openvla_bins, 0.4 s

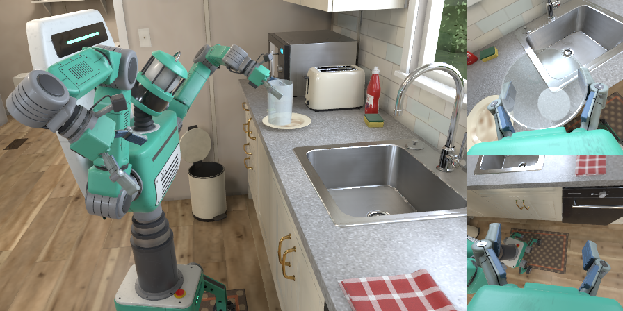R -182 19 767, 66 52 55, 6 69 -72, 116. L 182 -232 1430, 81 58 0, -30 42 -86, 97. Base. Camera 1525, -4 -91 -42

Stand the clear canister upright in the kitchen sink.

130 123 132 127 128 128 255 130 127 134 127 128 128 191 132 58 109
